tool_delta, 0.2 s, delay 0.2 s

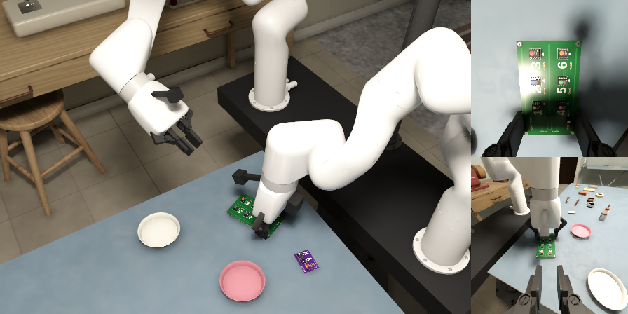R -108 789 788, 70 50 -51, -59 0 -81, 21. L 78 920 669, -6 100 4, 59 0 81, 69. Camera 941, 0 73 68, 100 0 0

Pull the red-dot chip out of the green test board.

R505501521 L502500465500500500490
